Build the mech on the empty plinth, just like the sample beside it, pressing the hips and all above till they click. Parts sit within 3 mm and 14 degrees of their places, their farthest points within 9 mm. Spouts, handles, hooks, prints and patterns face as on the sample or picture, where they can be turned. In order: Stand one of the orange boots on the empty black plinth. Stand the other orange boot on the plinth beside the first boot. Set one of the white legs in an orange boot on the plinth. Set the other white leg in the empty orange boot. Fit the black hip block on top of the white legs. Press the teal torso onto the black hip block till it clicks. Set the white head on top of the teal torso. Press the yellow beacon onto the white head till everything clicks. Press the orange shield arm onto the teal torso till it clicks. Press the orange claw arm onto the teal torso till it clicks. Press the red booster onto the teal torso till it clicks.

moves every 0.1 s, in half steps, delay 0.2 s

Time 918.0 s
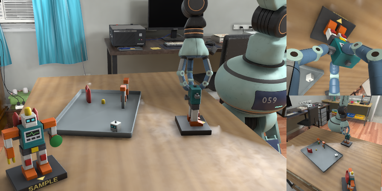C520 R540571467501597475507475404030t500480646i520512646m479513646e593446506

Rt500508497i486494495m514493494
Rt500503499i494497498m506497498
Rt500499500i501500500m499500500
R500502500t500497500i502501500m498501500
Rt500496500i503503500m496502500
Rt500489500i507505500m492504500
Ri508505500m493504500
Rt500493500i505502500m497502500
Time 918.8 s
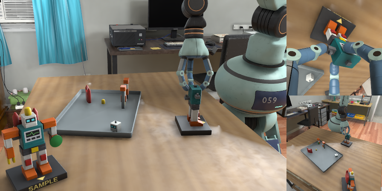C520 R540571467501597475507475404039t500475646i524515646m475515646e593446506

R500498500i501500500
R500486500
R498470499
R482454495503504499500
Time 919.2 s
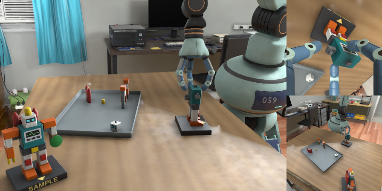C520 R540570467501597475507475404050t500468646i529517646m472517646e594445507

R460446490505508498500
R434464482506514497500
R415494476509518496500
R406520476511522497500
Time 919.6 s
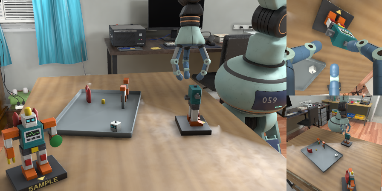C520 R533561465501597478500478403049t500468646i528517646m472517646e594445507

R411534476511524497500
R412540477511526497500
R417542477511526497500
R417546477512526500500
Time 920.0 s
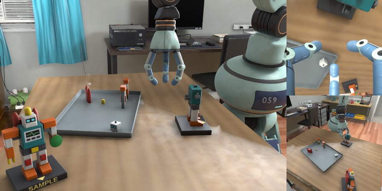C520 R513567461501599486483486402049t500468646i528517646m472517646e578457500

R417548477512524500500
R418550478511524501500
R418552478511522501500
R426552480508518502500
